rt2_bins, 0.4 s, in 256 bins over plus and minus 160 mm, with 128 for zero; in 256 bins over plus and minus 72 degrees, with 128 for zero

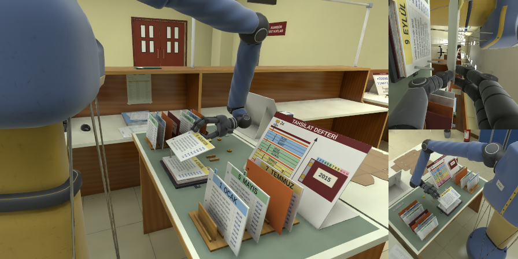R 398 -530 951, -26 96 -10, -3 9 99, 0, tips 0 -10 176, 15 11 178, -15 10 178. Base. Camera -664 -379 1333, 94 -12 -33, -12 -99 3

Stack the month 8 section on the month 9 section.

0 127 135 111 136 130 128 255 128 128 128 128 128 128 128 128 128 128 128 128
